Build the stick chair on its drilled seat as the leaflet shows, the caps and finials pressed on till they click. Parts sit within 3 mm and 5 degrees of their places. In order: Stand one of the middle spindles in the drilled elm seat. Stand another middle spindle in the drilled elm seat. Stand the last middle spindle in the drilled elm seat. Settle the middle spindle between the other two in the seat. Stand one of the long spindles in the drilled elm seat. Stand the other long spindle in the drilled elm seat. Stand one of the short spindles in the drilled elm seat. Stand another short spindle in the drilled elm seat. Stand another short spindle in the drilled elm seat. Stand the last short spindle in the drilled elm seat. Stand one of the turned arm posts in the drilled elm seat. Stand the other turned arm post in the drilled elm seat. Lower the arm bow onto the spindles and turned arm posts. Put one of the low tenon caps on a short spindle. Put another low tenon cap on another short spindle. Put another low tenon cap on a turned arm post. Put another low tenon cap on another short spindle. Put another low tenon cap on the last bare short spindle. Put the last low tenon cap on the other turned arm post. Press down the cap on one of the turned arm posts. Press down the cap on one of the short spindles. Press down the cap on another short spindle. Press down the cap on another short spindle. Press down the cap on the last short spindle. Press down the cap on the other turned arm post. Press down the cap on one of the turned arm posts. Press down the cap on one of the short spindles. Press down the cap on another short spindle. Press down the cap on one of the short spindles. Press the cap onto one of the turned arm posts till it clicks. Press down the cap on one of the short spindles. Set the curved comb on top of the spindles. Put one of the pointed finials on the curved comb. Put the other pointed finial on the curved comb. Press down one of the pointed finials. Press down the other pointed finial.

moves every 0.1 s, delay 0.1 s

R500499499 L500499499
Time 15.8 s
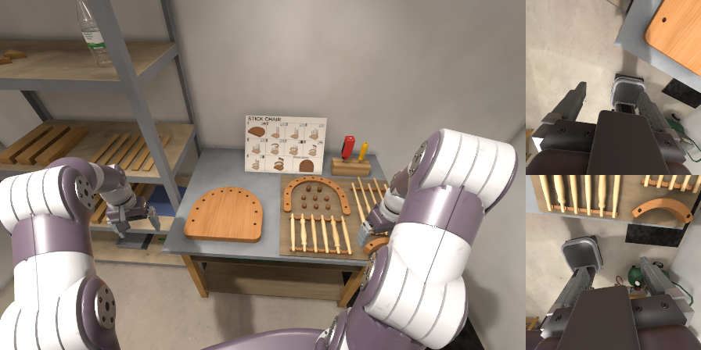C544 R582656339500600499598500520094e558548299 L400661353500600499598500520094e422563301

R500497499 L500497499
R500491499e500492500 L500491499e500493500
R499484499e500484501 L500484499e500485501
R499478498e500479500 L500478498e500480500
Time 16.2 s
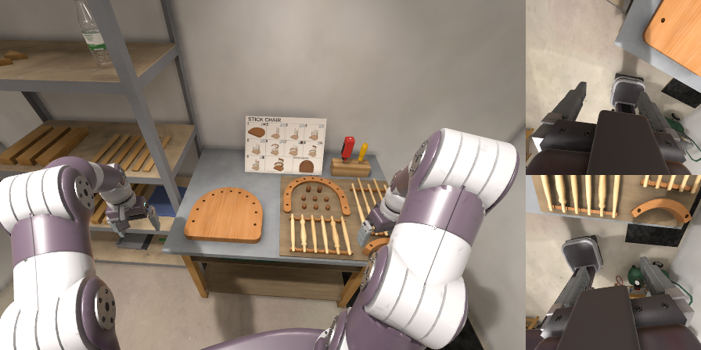C544 R583656339500600499598500520094e558549299 L400660353500600499598500520094e422563301

R500475499e499478498 L500475498e500479499
R500475499e499479498 L499476499e500479500
R500478499e500480500 L499479499e499480501
R500480499e500480501 L500480499e500480501
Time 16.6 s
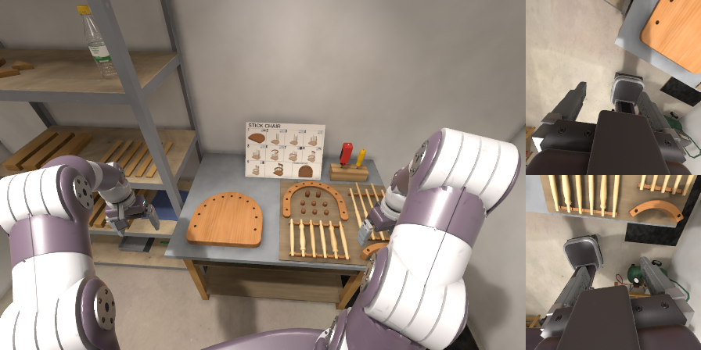C544 R582655340500600499598500520094e558548299 L400659353500600499598500520094e422563301

R500480499e500480501 L500479499e500480500
R500480499e500480501 L500479499e500481500
R499479498e500480500 L500479499e500481500
R500480498e500481501 L500481498e500481501
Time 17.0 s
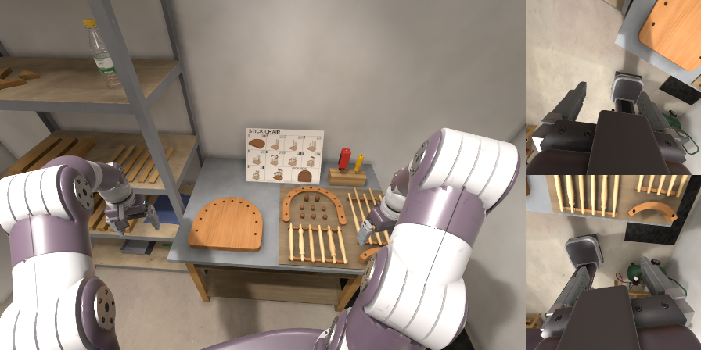C544 R582655339500600499598501520094e558548299 L400659353500600499598500520094e422563301

R500485499e502483504 L500486498e499483503
R500493499e502490504 L500493499
hold
hold
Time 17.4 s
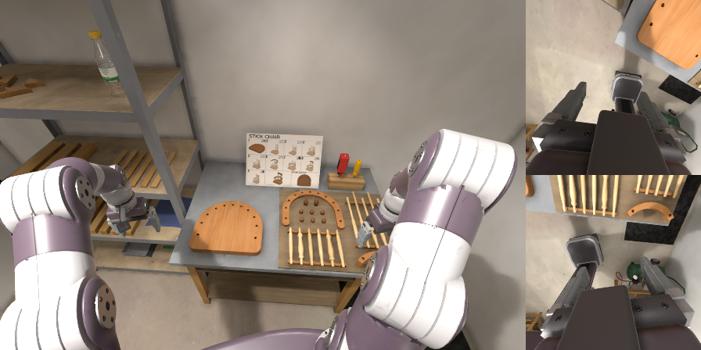C544 R583657340500600499598501520094e559548300 L400662353500600499598500520094e422563302

L499498499
hold
hold
B502496506
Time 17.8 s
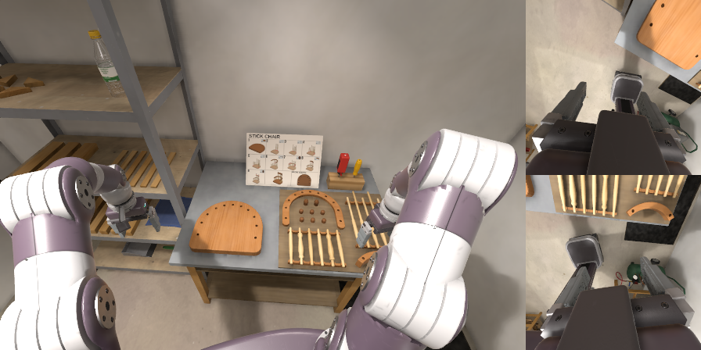C544 R583657339500600499598501520094e559548300 L400661353500600499598500520094e422563301

B508488518
B514478533
B520470546
B525463556
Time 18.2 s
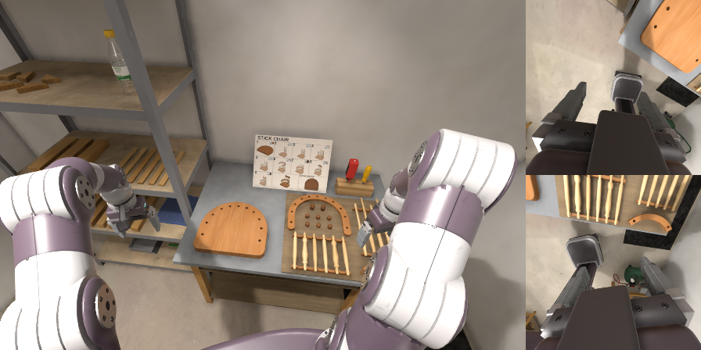C544 R583656340500600500598500521094e560548299 L401661354500600500598500521094e423563303

B529457564
B531455570
B532455571
R498498499 B530456568
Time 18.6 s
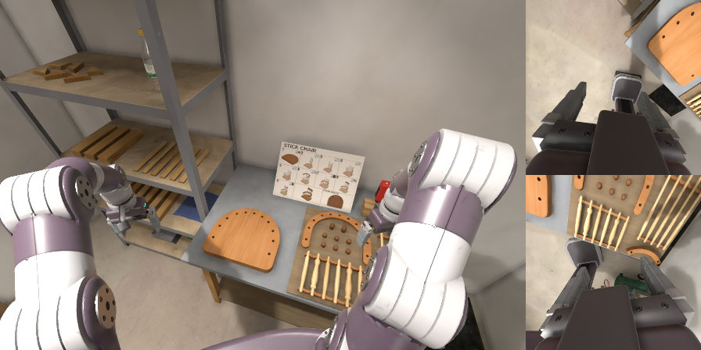C544 R582657340500600499598501521094e558548300 L400661354500600499598501520094e421563302

B528459562
B524465554
B518472543
B512481529
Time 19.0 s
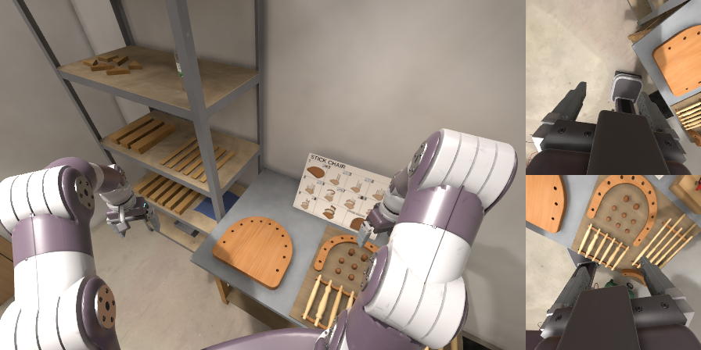C544 R582657339499600499598501521094e557548296 L400661353500600499598501520094e420563300

B506491514
hold
hold
hold
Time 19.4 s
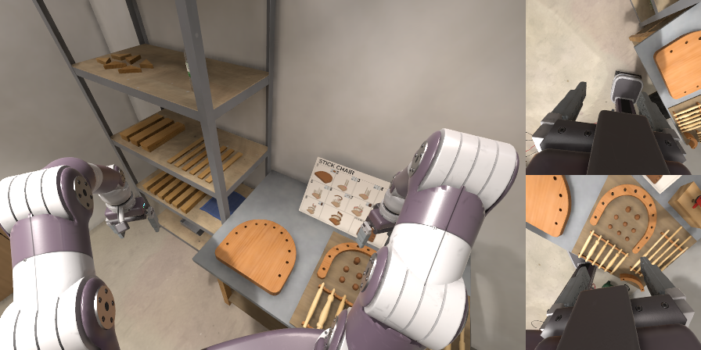C544 R582656339500600499598500521094e558548299 L400661353500600499598500521094e421562301

hold
hold
hold
hold
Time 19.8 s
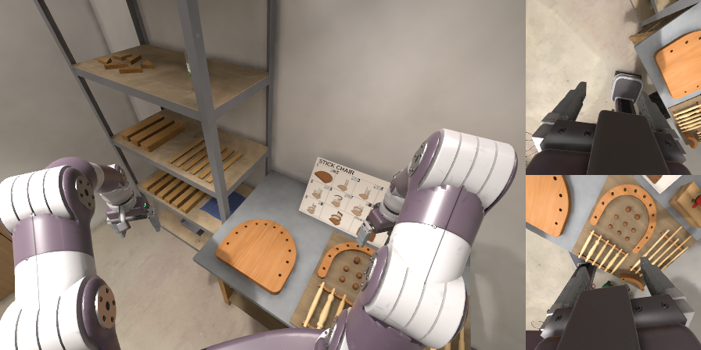C544 R583657340500600499598501520094e558548300 L400661353500600499598500520094e421563301

hold
R507499494500503499460 L499499499503500501460
R518501490500506498460 L500499502507499503460
R532504485501510498460 L501500504511498504460
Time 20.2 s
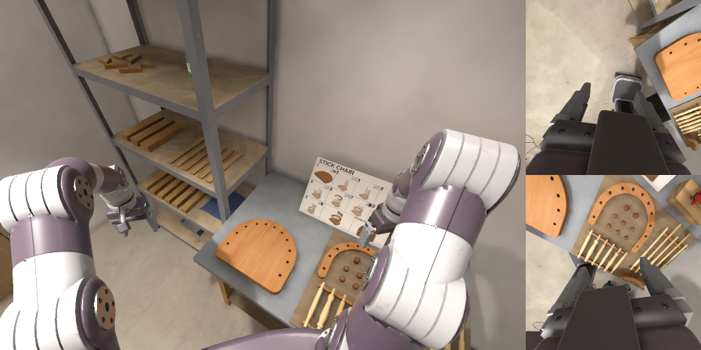C544 R584657339500600499598500519092e559548299 L400661353499600501598501520080e422562301

R542507480501514497464 L502500505515498505460
R546512478500516496500 L503499504517498506460
R546515478500515495500 L503499503518498506476
R544519478500514495500 L502501503518498506500
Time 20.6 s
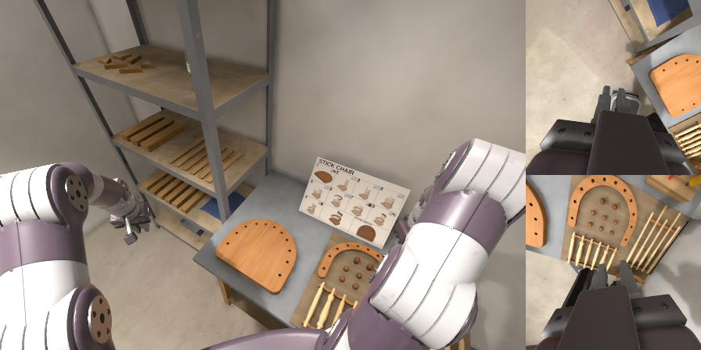C544 R603661330504600499600496496025e567551297 L401662356490596525597504524000e424558296

R542522479499513495500 L501502502517498506500
R541525480499512495500 L501502502518498505500
R540528480499511495500 L502503501518498505500
R539530480499511496500 L502503500518498505500
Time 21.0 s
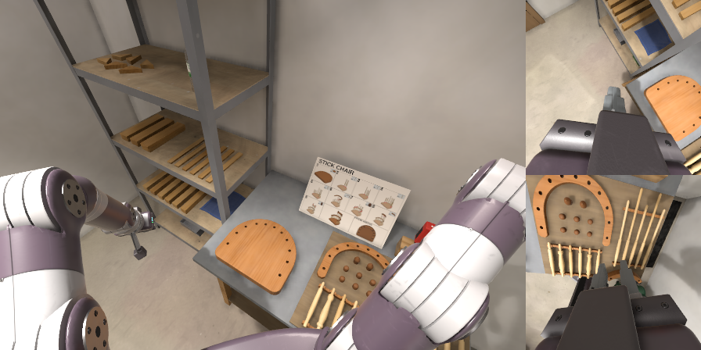C544 R621672321510599497597490477025e580559297 L402663358482585550596504528000e426556293

R537532481500510496500 L501503499518498505500
R536534482500509495500 L500504499518498504500
R534535482499508496500 L500505499518498504500
R533535483499507496500 L500505498516500504500
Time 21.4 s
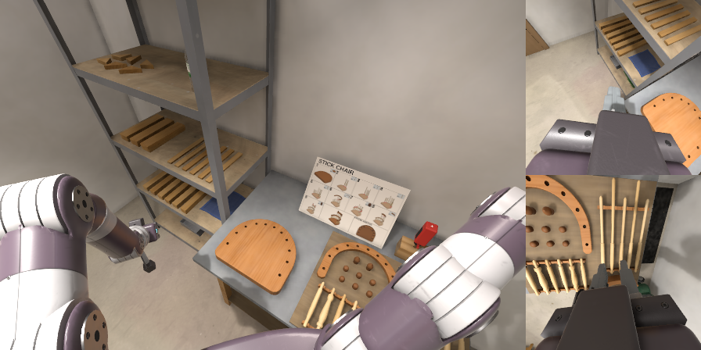C544 R637687313513599494592486464025e592572297 L403665358475567570595502532000e426560294

R532537484499507496500 L501505498513504503500
R530538484499507496500 L503505499509510502500
R529538484499506496500 L505505499504515501500
R529539485499506496500 L505505498501517500500
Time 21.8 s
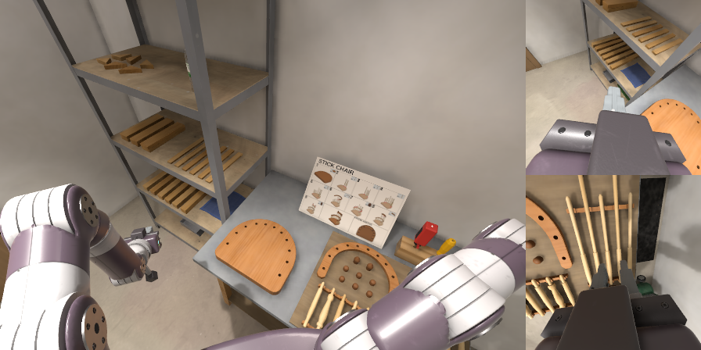C544 R651705306516598491587481454025e603590294 L404667358480554582597501523000e422568297

R528540486499505496500 L505505497499518500500
R525540487499504497500 L505504498499519501500
R522537489499504497500 L506505498499519501500
R515527492 L506505498499519501500
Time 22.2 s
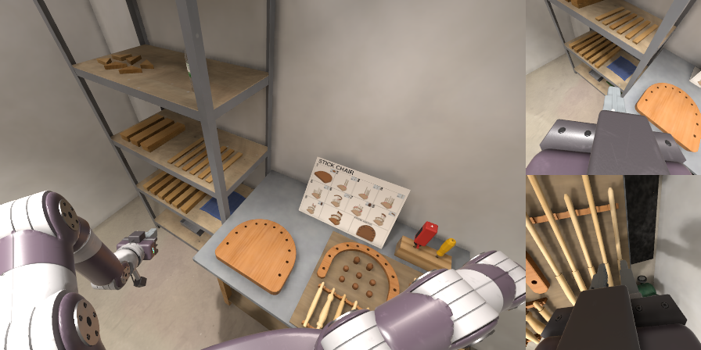C544 R663723300518598487583478448025e609612292 L407669358503554584600502496000e414570296

R507516496 L505505498499519501500
R503506498501500498500 L504505497499519501500
L504506496499519501500
R500499499500500499500 L504505497499519501500
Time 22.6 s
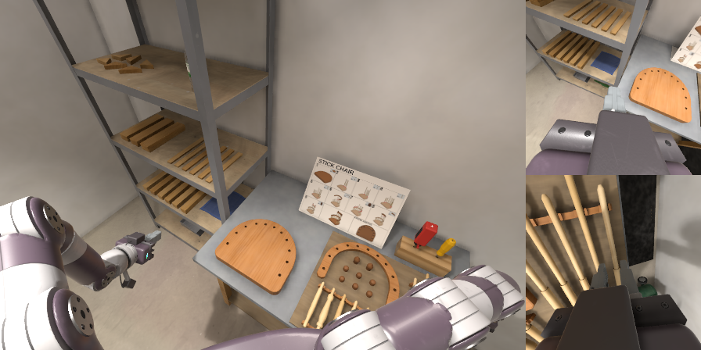C544 R666729299520597487582477447025e609624290 L411672357526555579595503468000e407573295

L505504497499519501500
R499499500 L506504496499519500500
L505504496499517500500
L503504497499513501500
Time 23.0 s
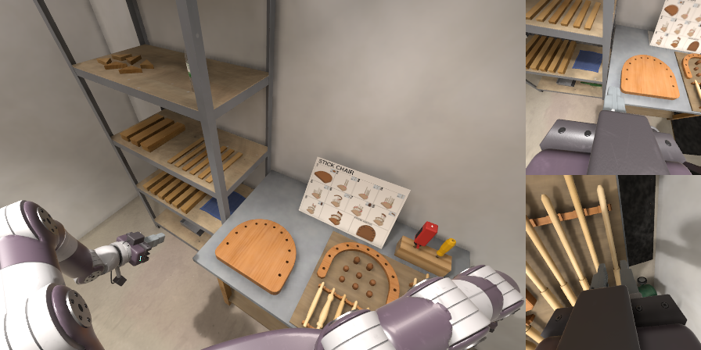C544 R666729299520597487581476447025e609624290 L413674355547557568581503442000e402576296

L501502497500509500500
L500500498500505500500
hold
hold
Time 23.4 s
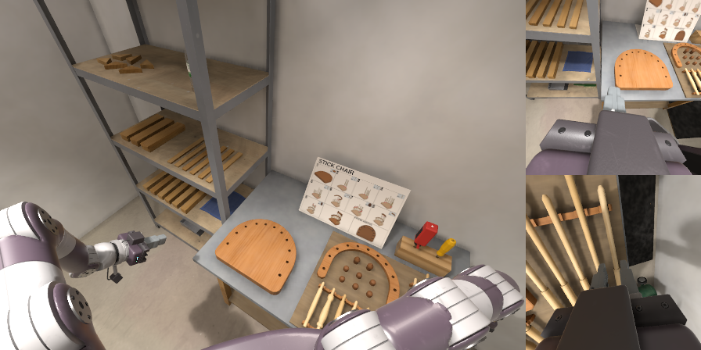C544 R666729299520597487581476447025e609624290 L414675355554557562574503433000e400579297

hold
hold
L498499498
R499498498
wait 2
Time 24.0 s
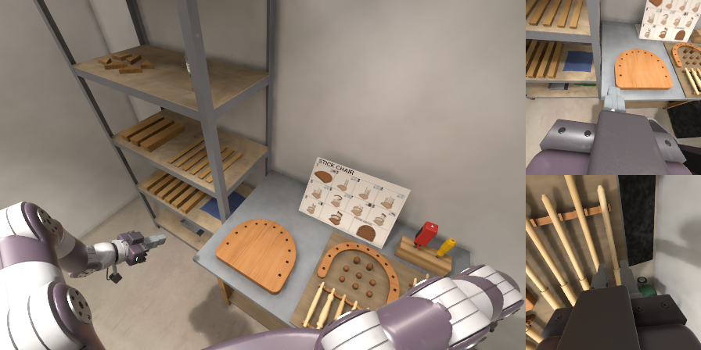C544 R666729299520597487581476447025e609623290 L414675355554557562574503433000e400579297

hold
R501506498
R504514497
R506520497
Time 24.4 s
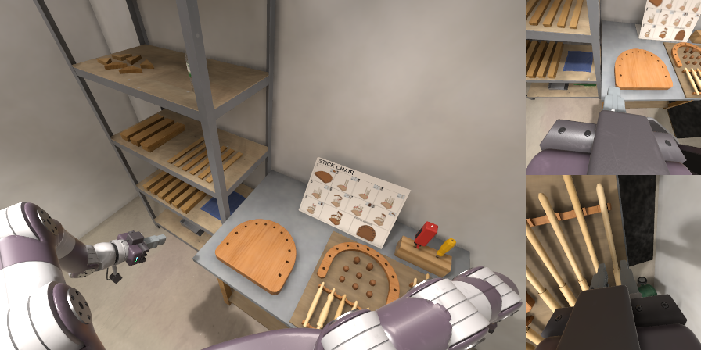C544 R667731298520597487582476447025e609625290 L414675355554557562574503433000e400579297

R506522496
R504519496
R502513497
R501506499
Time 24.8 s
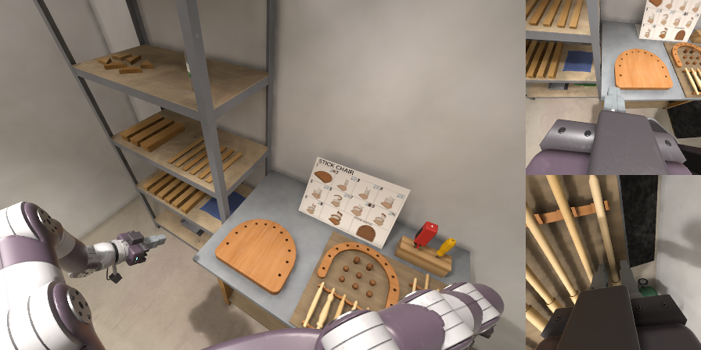C544 R669740297519597487582477447025e607639288 L414675355554558562574503433000e400579297

hold
hold
hold
R499499499500500500475
hold
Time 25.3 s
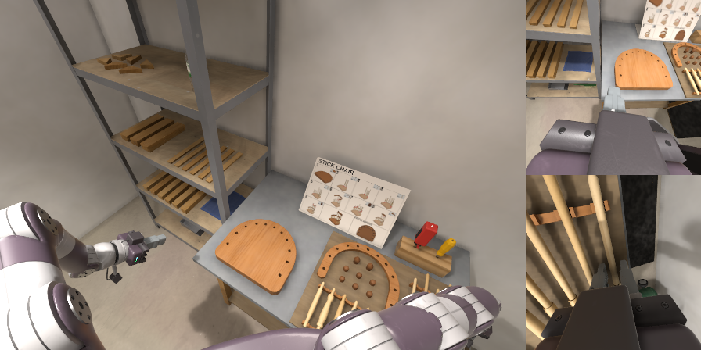C544 R670741297520597487581476447025e606643287 L414675355554557562574503433000e400579297

hold
hold
hold
Re498504500
hold
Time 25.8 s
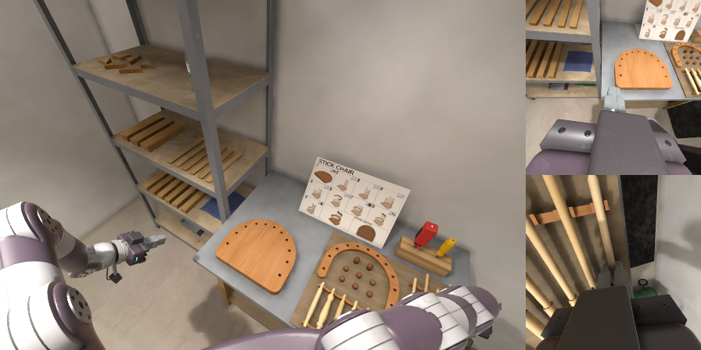C544 R670741297520597487582476447009e606643287 L414675355554557562574503433000e400579297

hold
R499498499
R499491499
R498483500
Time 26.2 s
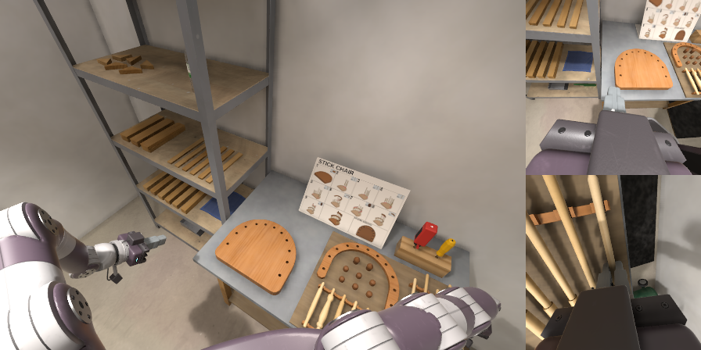C544 R670742297520597487582476447009e606644287 L414676355554557562574503433000e400579297

R490473503502499500500
R479467506504499501500
R467468511506499503500
R458472516508498504500
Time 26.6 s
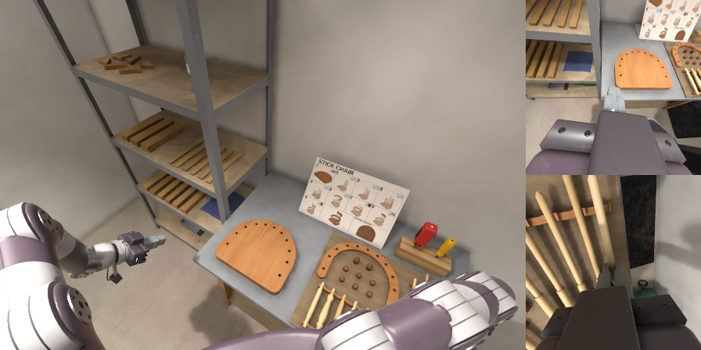C544 R665732299521597490582477447009e609625289 L414676355554557562574503433000e400579297

R455474520509497504500e477465501
R456475523508496504500e460481496
R456476525507495503500e464479501 Le501500498
R456477527506494501500
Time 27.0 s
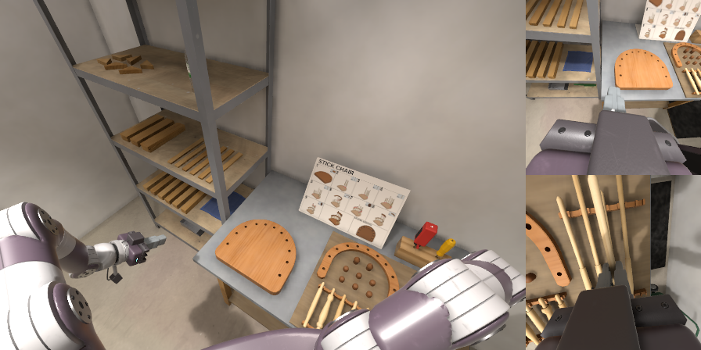C544 R647720308518598503585486449009e599607290 L414675355554557562574503433000e400579297

R459478528505493498500
R460479529506493495500
R459479531508493493500
R461480530509493492500
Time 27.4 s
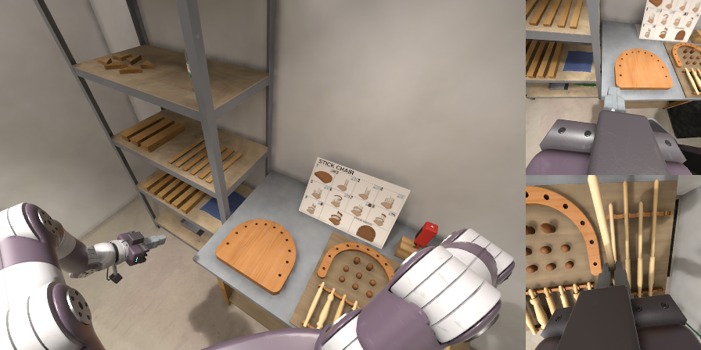C544 R629710320521597513589487456009e587595294 L414675355554557562574503433000e401579297

R471486522507494494500
R481491515505496497500
R486493511504497497500
R489494509503497497500e489497500 Le500500499
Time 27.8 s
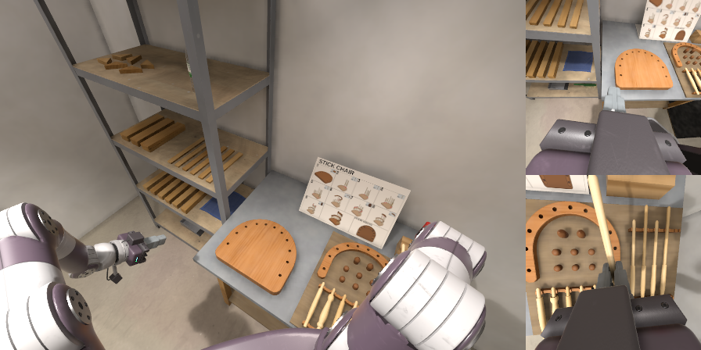C544 R617704330529593524591482462009e573591293 L414675355554557562574503433000e401579297

R487494511504497498500
R485493513505496498500 L500499499
R475489518508494496500
R462486526511491495500
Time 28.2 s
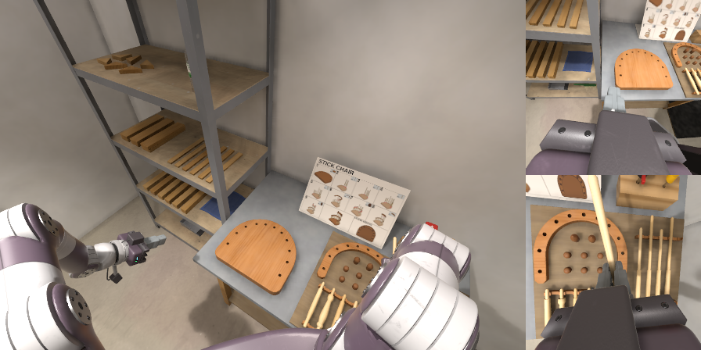C544 R610702335532590530591479465009e566591293 L414675355554557562574503433000e401579297

R455485531513490495500
R454484532514489495500
R453485532514488497500
R453486530514488498500
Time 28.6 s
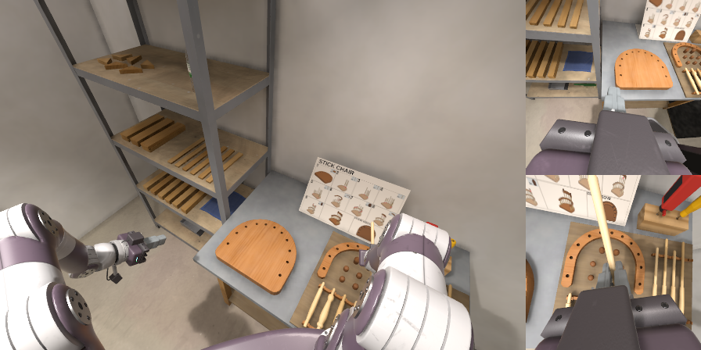C544 R593696348534580550594476474009e558586296 L414675355554557562574503433000e401579297

R453487529515488498500
R452488529515488499500
R451488529516488500500
R450489528516488501500
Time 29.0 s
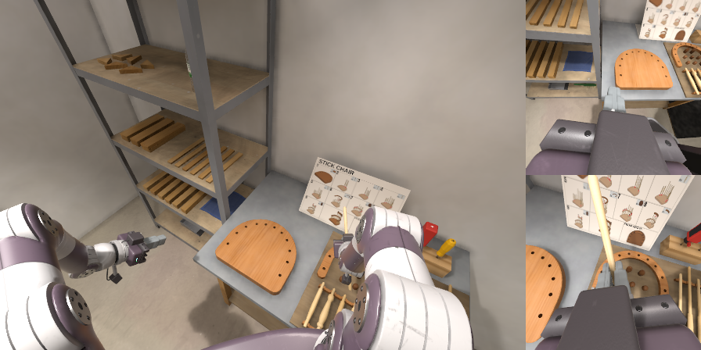C544 R572690362527566571596477485009e550587300 L414675354554557562574503433000e401579297

R450490527515488503500
R449491526515488504500
R449492525515488504500
R450493525515488504500
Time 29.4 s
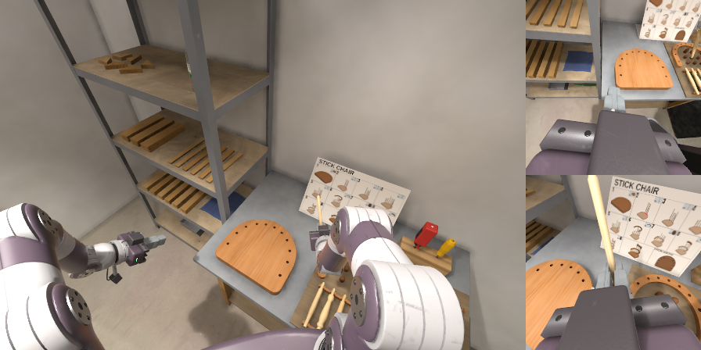C544 R550686375512548587598482497009e542592306 L414675354554557562574503433000e401579296

R450495526515489505500
R451496526514490507500e480521539 Le500501499
R452497527514490507500
R453500529514491507500
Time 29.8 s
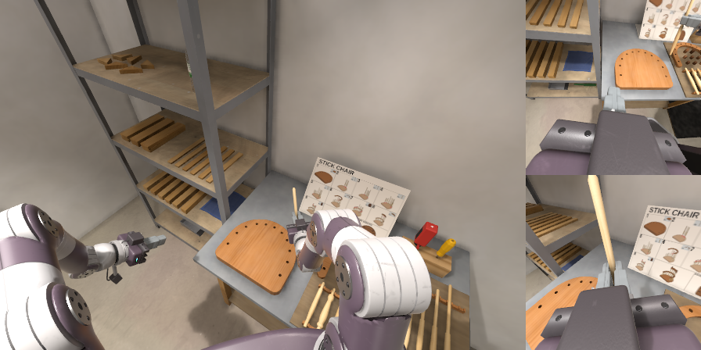C544 R528684387494527596599489509009e533601316 L414676354554557562574503433000e401579297

R456500530513492508500
R460501531512492508500
R468505533509494506500
R478509533506497504500
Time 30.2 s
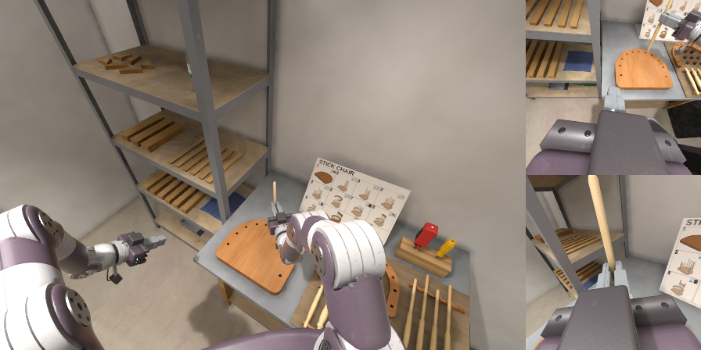C544 R509685401480506598598497520009e525617322 L415676354554557562574503433000e402579296

R488510524
R496509512
R500505504
R502502500500500500500
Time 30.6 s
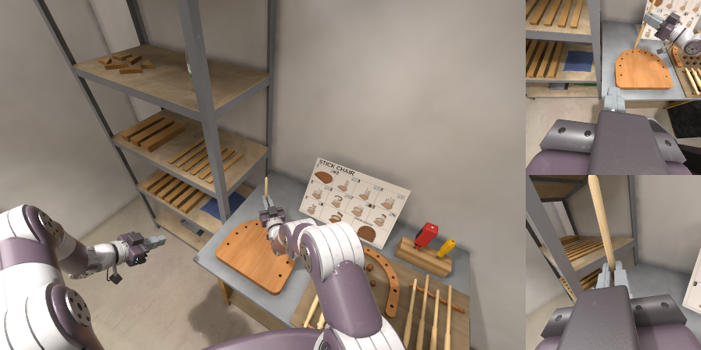C544 R502689412477500597597500523009e523628324 L415676354554557562574503433000e402579295

hold
hold
R501499500
hold
hold
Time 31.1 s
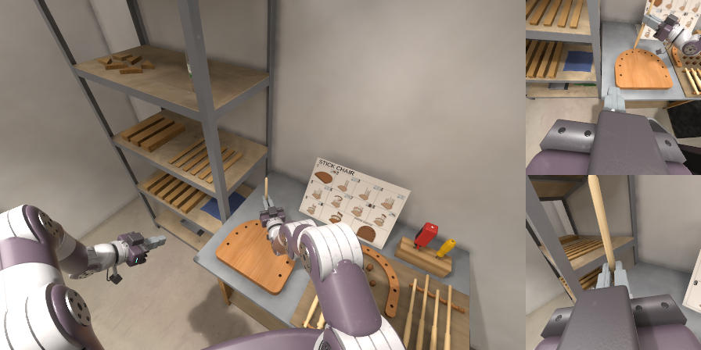C544 R502690413477500597597500523009e523629325 L414676354554557562574503433000e402579296

R502499500
hold
hold
R501502500
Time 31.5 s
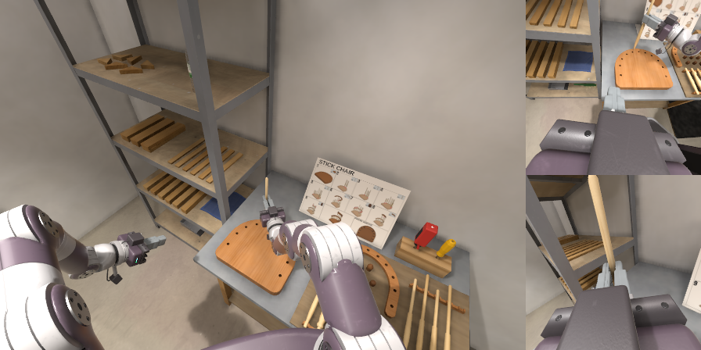C544 R502690413477500597597500523009e523629325 L414676354554557562574503433000e402579296

R501505500
R501508500
R502509500
R502509499
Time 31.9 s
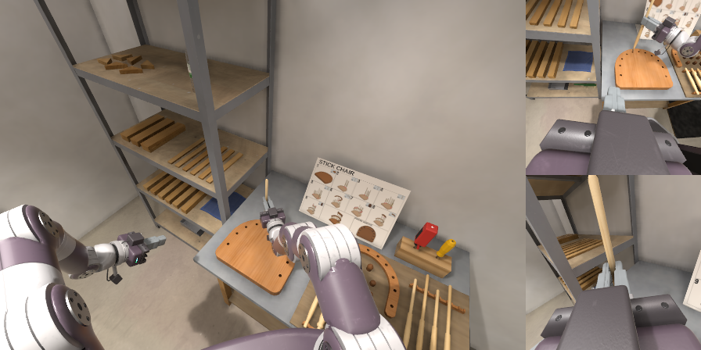C544 R503693414477500597597500523009e523632325 L414676354554557562574503433000e402579296

R501510499
R500511499
R501512499
R501512499
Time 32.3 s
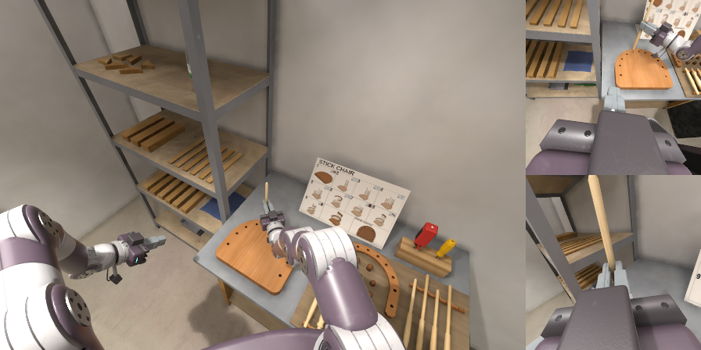C544 R503698414477500597597500523009e523637325 L414676354554557562574503433000e402579296

R501509498
R501505498
hold
hold
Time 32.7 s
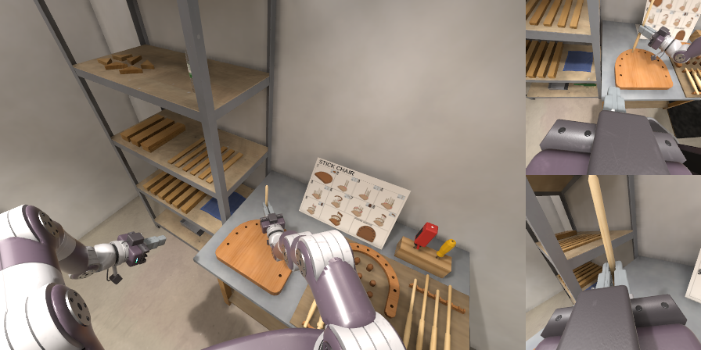C544 R503701414477499597597500523009e523642324 L414676354554557562574503433000e402579296

hold
R501500499499500500515
hold
hold
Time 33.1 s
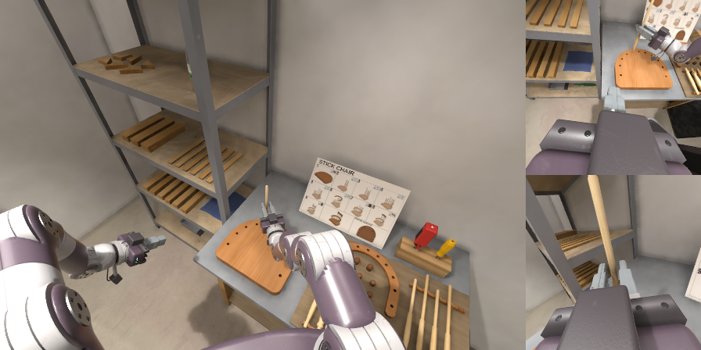C544 R503702414477500597597500523023e523642324 L414676354554557562574503433000e402579296

hold
R501498498
R502498492
R506498484
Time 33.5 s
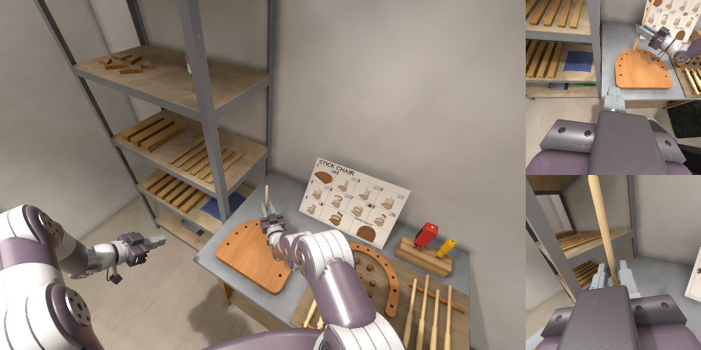C544 R503701413477500597597500523024e523641324 L414676354554557562574503433000e402579296

R515499476498502498500
R526500470495504497500
R537501469492506495500
R545503472490507493500
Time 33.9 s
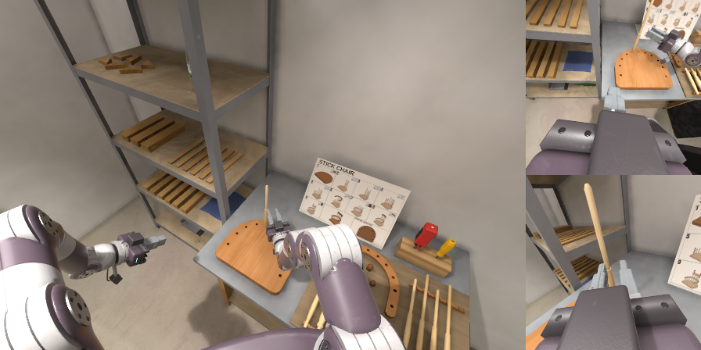C544 R511702401481507598598498519024e526635322 L415676354554557562574503433000e402579296

R549504473488508493500
R550505473488510493500
R551505472487510494500
R551505472487510495500
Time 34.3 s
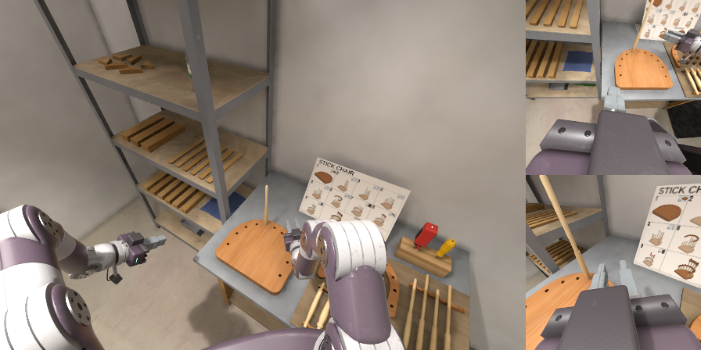C544 R532704389496527596599489507024e534622321 L414676354554557562574503433000e401580296

R550506471487511495500
R550507471486511495500
R551507471486511496500
R551507470486512498500
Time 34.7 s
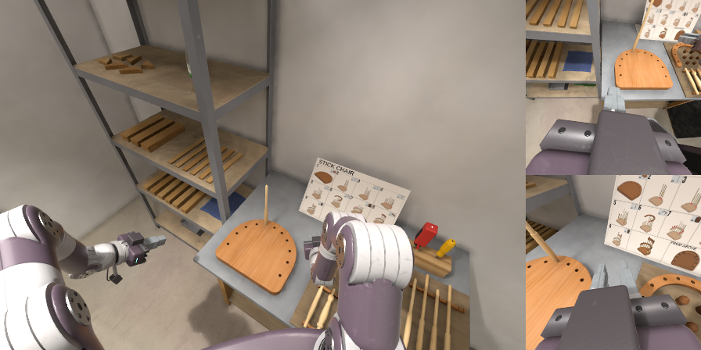C544 R553707376512546588598483495024e544613319 L414676354554557562574503433000e401580296

R550508469485512499500
R550508469485512499500
R550509469486513500500
R550509469486513501500
